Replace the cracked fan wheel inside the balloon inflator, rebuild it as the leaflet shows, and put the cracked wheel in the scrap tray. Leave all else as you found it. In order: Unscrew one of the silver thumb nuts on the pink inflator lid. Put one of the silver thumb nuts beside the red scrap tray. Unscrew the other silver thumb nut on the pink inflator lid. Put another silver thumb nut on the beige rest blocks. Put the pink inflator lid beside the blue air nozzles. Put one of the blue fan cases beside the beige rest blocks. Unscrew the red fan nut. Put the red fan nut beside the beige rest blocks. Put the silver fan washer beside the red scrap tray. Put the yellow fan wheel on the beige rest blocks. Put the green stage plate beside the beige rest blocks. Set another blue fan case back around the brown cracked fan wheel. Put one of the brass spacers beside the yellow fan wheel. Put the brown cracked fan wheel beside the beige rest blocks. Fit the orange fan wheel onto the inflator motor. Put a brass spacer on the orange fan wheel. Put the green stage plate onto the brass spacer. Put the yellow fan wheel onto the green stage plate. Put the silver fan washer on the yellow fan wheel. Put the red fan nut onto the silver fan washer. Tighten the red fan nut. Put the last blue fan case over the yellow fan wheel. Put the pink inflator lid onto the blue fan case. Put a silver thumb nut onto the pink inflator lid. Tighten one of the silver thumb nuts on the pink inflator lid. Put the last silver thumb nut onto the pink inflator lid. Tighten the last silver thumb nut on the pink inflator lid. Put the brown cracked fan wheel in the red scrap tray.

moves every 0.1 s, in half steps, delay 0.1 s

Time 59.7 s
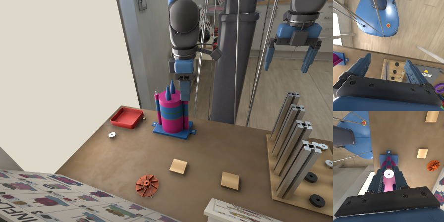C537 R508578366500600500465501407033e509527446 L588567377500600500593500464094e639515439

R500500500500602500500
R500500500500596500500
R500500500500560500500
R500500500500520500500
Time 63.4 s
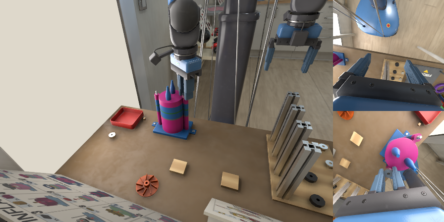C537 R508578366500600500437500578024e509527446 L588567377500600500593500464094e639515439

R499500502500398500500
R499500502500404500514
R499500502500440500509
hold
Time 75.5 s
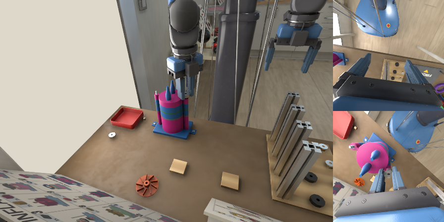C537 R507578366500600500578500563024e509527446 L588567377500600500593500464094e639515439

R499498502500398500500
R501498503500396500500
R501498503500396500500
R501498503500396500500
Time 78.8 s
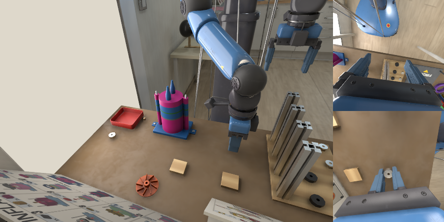C537 R543613338500600501536500593024e521518406 L588567377500600500593500464094e639515439

R498514499498500499515
R497508501500500500510
hold
hold
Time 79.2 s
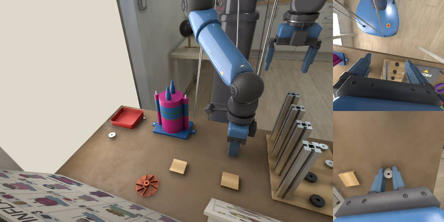C537 R542616338500600500536500593024e522517404 L588567377500600500593500464094e639515439

hold
hold
hold
hold
R500492500
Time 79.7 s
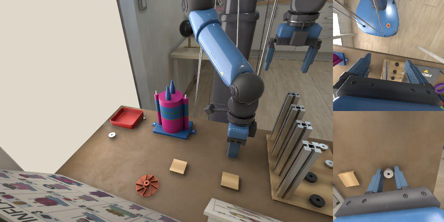C537 R542616338500600500536500593034e522517404 L588567377500600500593500464094e639515439

R500484500
R500476500
R499468502500500500540
R492448506500500500540
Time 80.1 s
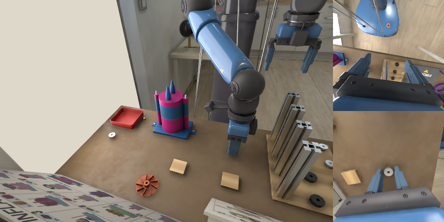C537 R542611338500600500536500593034e520519408 L588567377500600500593500464094e639515439

R480428515500500500540
R464418526500500500540
R447420539500500500540
R434428547500500500536
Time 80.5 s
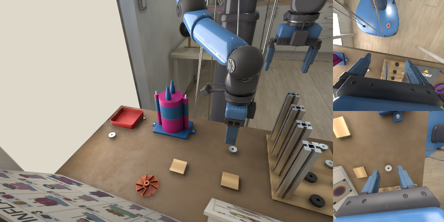C537 R537596342500600499536501593065e515524421 L588567377500600500593500464094e639515439

R426436551
R420446556502500501500
R418454557
R415460560
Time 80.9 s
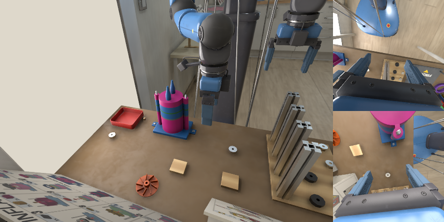C537 R520583354501600499536500593094e510526435 L588567377500600500593500464094e639515439

R415466560
R417476559
R423486554
R443500538
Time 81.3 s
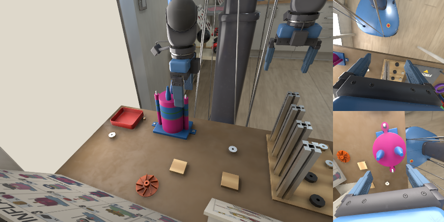C537 R502576367501600499536500593094e510527447 L588567377500600500593500464094e639515439

R465510522
R484510511
hold
hold
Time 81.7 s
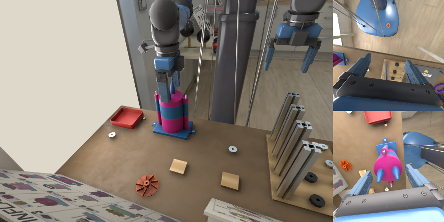C537 R495577371500600500536500593094e511526449 L588567377500600500593500464094e639515439

hold
hold
R498516499
R498532499
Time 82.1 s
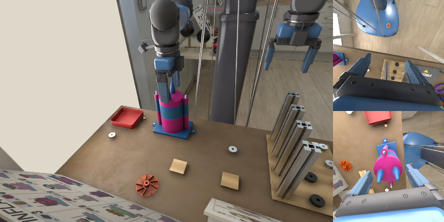C537 R495579371500600500536500593094e511526449 L588567377500600500593500464094e639515439

R500528500
R500518500
R500510500
hold
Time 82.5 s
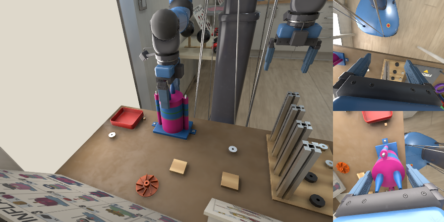C537 R495584371500600500536500593094e511526449 L588567377500600500593500464094e639515439

hold
R500498500500500500486
hold
hold
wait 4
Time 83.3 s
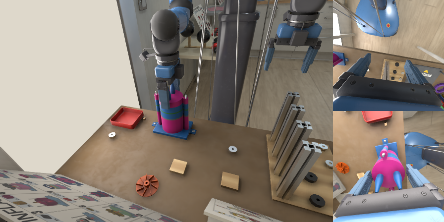C537 R495583371500600500536500593084e511526449 L588567377500600500593500464094e639515439

hold
hold
hold
R500486500
R500470500
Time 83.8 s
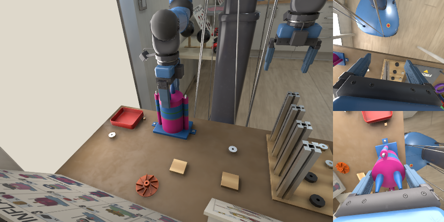C537 R495582371500600500536500593083e511526449 L588567377500600500593500464094e639515439

R500454500
R499442497
R492448487
R480464472
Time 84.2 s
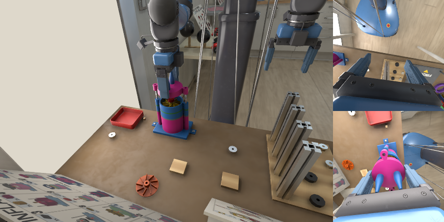C537 R494571370500600500536500593083e510527447 L588567377500600500593500464094e639515439

R465492448
R453520432
R450546429
R455564432
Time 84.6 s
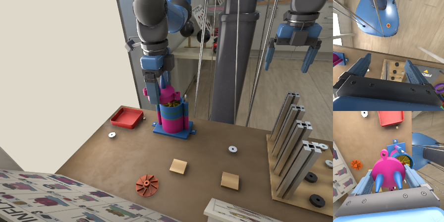C537 R484577355501600501536499593083e507526432 L588567377500600500593500464094e639515439

R462578443
R467586453
R474594464
R482598473
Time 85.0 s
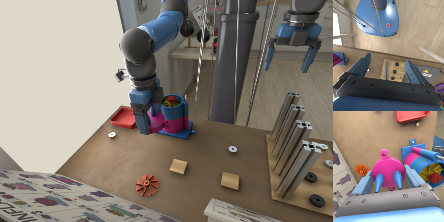C537 R478594345501600501536499593083e502524420 L588567377500600500593500464094e639515439

R491594484
R494582492
R499562497
R502544501
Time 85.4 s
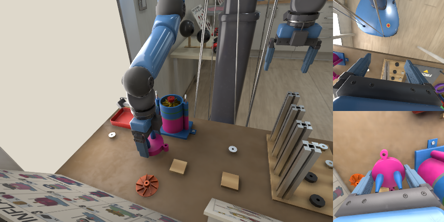C537 R476612343500600500536500593083e499521412 L588567377500600500593500464094e639515439

R501528503
R500514500500500500514
R500506500
hold
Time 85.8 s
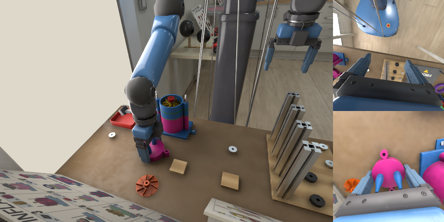C537 R476616343500600500536500593083e499520410 L588567377500600500593500464094e639515439

hold
hold
hold
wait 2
R500492500
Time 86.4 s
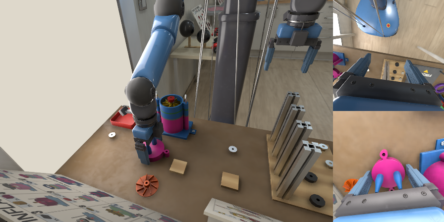C537 R476616343500600500536500593094e499520410 L588567377500600500593500464094e639515439

R500482500
R500472500
R500462500
R501444503
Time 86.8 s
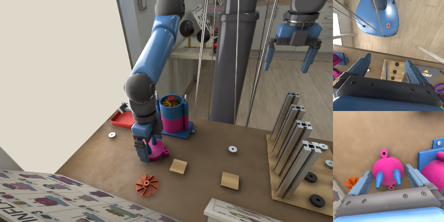C537 R476611343500600500536500593094e500521413 L588567377500600500593500464094e639515439

R503426505
R506412508
R511406516
R520408530
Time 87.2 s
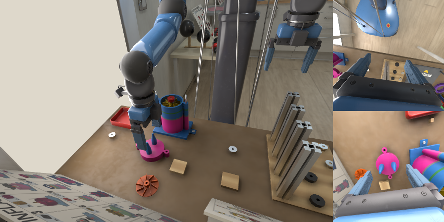C537 R477594344500600500536500593094e502524421 L588567377500600500593500464094e639515439

R528414541
R541432556
R549454569
R553484576
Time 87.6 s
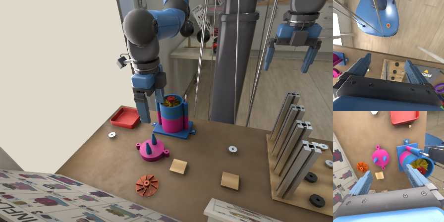C537 R484577355500600500536500593094e507526434 L588567377500600500593500464094e639515439

R553510576
R541530562
R528542541
R515544520
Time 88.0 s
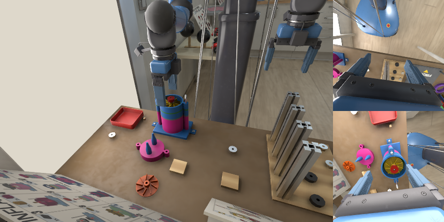C537 R494580369500600500536500593094e511527448 L588567377500600500593500464094e639515439

R504540506
R500528500
R500518500
R500508500
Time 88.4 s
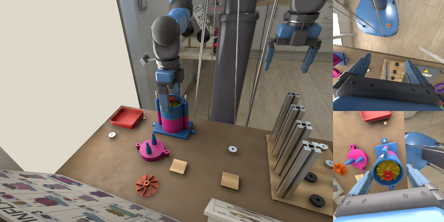C537 R495588371500600500536500593094e511526449 L588567377500600500593500464094e639515439

hold
hold
R500500500500500500486
hold
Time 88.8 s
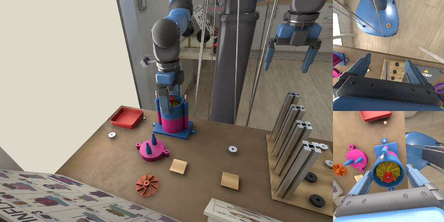C537 R495589371500600500536500593094e511526449 L588567377500600500593500464094e639515439

hold
hold
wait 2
R500498500500500500496
hold
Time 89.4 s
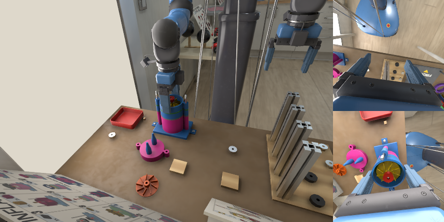C537 R495589371500600500536500593083e511526449 L588567377500600500593500464094e639515439

hold
R500500500
hold
R500494500
R500482500
R500468500
R500454500
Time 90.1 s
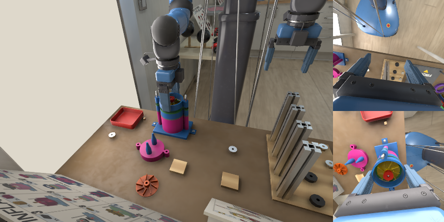C537 R495585371500600500536500593083e511526449 L588567377500600500593500464094e639515439

R500444500
R500438500
R506444494
R515458480
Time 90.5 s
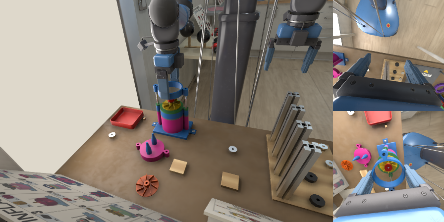C537 R496572370500600500536500593083e510527448 L588567377500600500593500464094e639515439

R530476461
R545490439
R554506427
R556522426
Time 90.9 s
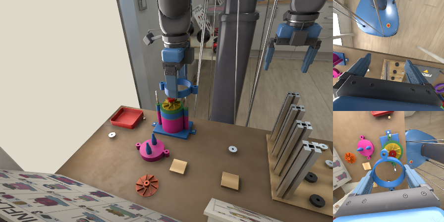C537 R505570359500600501536499593083e509526436 L588567377500600500593500464094e639515439

R553542429
R548558438
R540572448
R533582458
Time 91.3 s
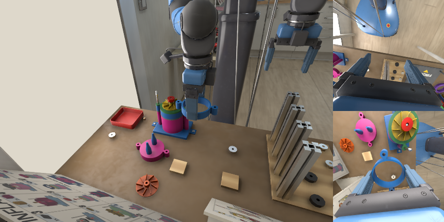C537 R515582345500600501536499593083e511525424 L588567377500600500593500464094e639515438

R523590468
R516594478
R511592487
R506586494
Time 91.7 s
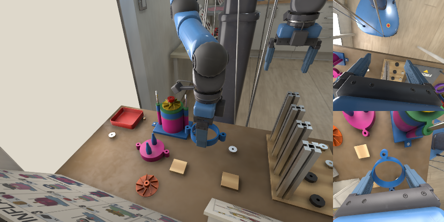C537 R520602339500600501536499593083e512523416 L588567377500600500593500464094e639515439

R501570498
R499550502
R499534502
R499522502
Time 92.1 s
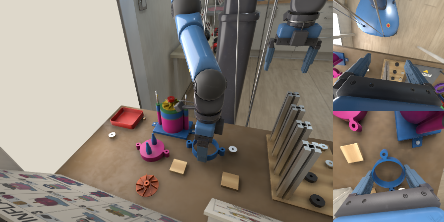C537 R520614339500600500536500593083e513521411 L588567377500600500593500464094e639515439

R499512502498500499514
hold
R500500500500500500500
hold
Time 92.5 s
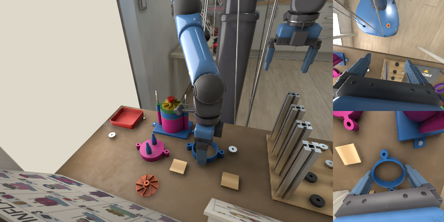C537 R520616339500600500536500593094e513521410 L588567377500600500593500464094e639515439

hold
hold
R500490500
R500480500
R499472502
